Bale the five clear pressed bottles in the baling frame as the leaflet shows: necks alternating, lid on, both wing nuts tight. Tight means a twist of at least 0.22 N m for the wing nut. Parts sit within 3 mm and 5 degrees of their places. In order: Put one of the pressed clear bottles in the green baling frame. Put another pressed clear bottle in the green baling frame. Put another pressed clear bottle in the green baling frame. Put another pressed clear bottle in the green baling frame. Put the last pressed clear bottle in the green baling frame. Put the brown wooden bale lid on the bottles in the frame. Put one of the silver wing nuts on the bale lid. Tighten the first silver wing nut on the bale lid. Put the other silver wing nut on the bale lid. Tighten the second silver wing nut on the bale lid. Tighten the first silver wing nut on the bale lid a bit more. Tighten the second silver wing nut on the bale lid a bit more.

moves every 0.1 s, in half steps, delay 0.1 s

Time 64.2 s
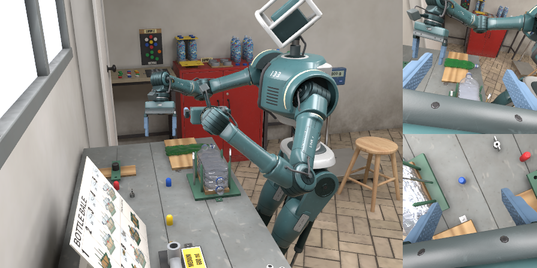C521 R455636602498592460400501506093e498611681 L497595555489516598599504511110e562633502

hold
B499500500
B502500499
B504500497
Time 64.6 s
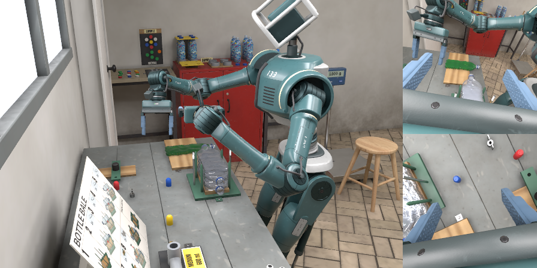C521 R453635604498592460400501507093e497611682 L495595556490516598599505510110e559633502

B505500496
B506500496
B507500496
B507501495
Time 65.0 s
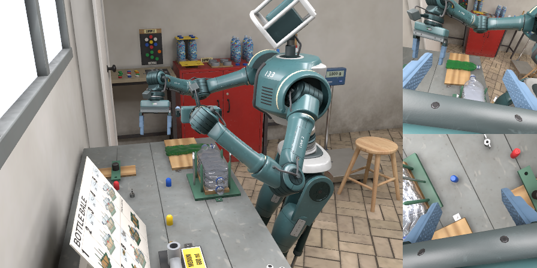C521 R451635605497592460400501508093e496611682 L493595557491516598600504509110e556633502

B508501494
B508500494
B509500493
B509500493
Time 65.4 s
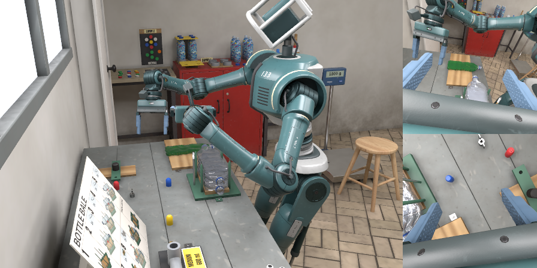C521 R447636606497592460401501510093e493611683 L488595558492516598600504507110e551633502

B510500492
B510500492
B511500492
B511501492
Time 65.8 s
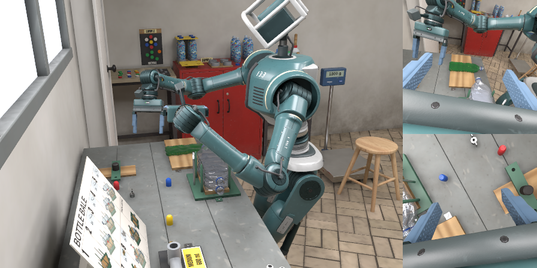C521 R443636609496592460401501512093e491611685 L483595560494516599600504505110e544633502

B511501492
B511500492
B511500492
B511500492
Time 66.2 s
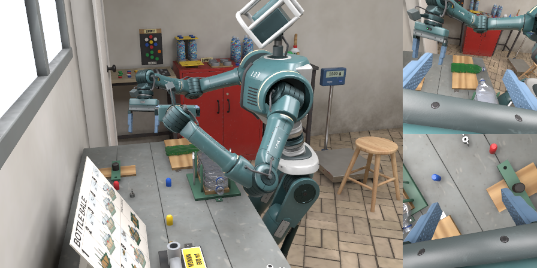C521 R438636612495592460401501515093e488611687 L477595561497516599600504503110e537633503

B511500492
B510500492
B510500492
B510501493
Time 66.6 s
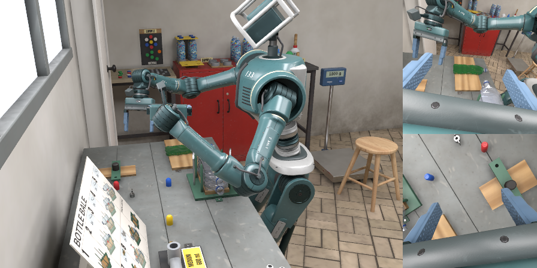C521 R433636615494592460401501517093e485611689 L471595564499516599600504500110e530633504

B509501493
B508500493
B508500494
B507500495
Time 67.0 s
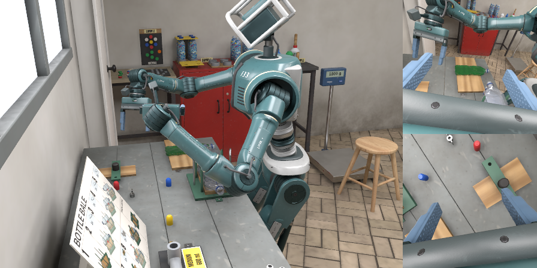C521 R429636618493592461402501519093e482611691 L465595566502516599600504498110e522633504

B507500495
B506500496
B505500497
B503500497
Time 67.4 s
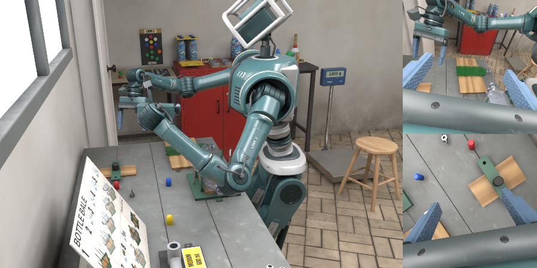C521 R427636620492592461402501521093e481611691 L462595567503516599600504497110e519633505

B503500498
B502500498
hold
hold
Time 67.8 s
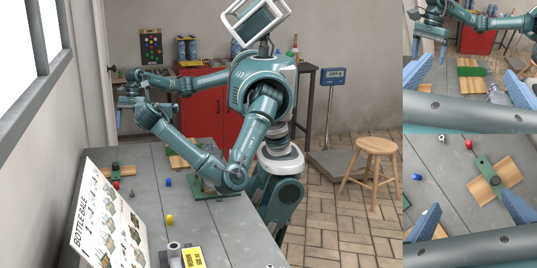C521 R425636621492592461402501521093e480611692 L460595568503516599600504496110e517633505

hold
hold
hold
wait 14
R499502499500502500497
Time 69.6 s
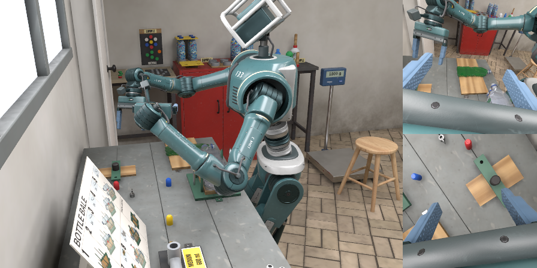C521 R425636621492592461402501521093e480611692 L460595568503516599600504496110e517633505

R494508497500510500500
R487516495499520501497
R480526494499528501500
R476532492499536501497
